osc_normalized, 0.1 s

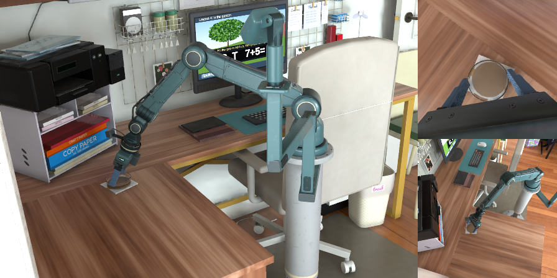R 638 57 34, 44 4 -90, 8 -100 0, 86. Camera -127 1461 851, 26 -88 -41, -96 -27 -5

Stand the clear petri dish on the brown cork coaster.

[0.000, 0.000, -0.009, 0.000, 0.000, 0.000, -0.51]
